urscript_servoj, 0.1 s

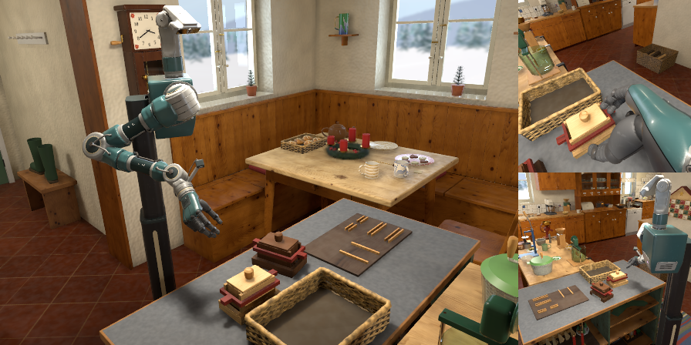R joints -66 -15 40 141 -12 -37 114, 106 -437 1037, 65 -24 -72, -34 -94 0, 60, tips 15 9 125, 23 84 126, 6 84 126, -10 40 66, -21 39 60. Torso joints 887. Base. Camera -24 -1565 1632, 22 91 -35, 97 -25 -4
servoj([-1.1562, -0.2573, 0.7040, 2.4663, -0.2067, -0.6514, 1.9821])
rq_move(94)
set_thumb([0.015, 0.009, 0.125])
set_index([0.023, 0.084, 0.126])
set_middle([0.006, 0.084, 0.126])
set_ring([-0.010, 0.040, 0.066])
set_little([-0.021, 0.039, 0.060])
set_torso([0.887])
set_base([0.000, 0.000, 0.0000])

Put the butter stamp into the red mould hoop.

halt
